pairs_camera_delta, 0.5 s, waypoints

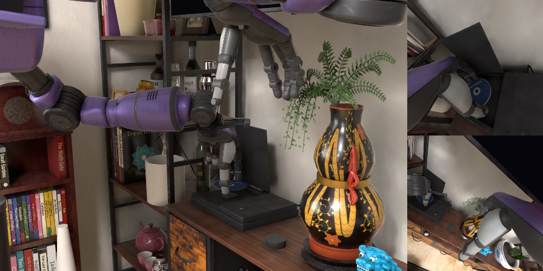R 118 -105 1180, 1 98 21, 84 -13 53, 168, tips 26 -18 216, 37 182 218, 7 183 219, -22 184 213, -49 181 180. L 93 168 1670, 9 97 21, -26 22 -94, 115, tips 27 -9 218, 42 -150 219, 11 -150 219, -17 -71 109, -37 -70 99. Camera 594, -1 -98 -21

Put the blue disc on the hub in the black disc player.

R: position x=+0 y=+0 z=+0 | L: position x=+2 y=+25 z=+6 rotation rx=+0.1 ry=-0.4 rz=-0.5 grip=-2 thumb thumb_x=+0 thumb_y=-2 thumb_z=+0 index index_x=+0 index_y=+1 index_z=+0 middle middle_x=+0 middle_y=+0 middle_z=+0 ring ring_x=+0 ring_y=+0 ring_z=+0 little little_x=+0 little_y=+0 little_z=+1
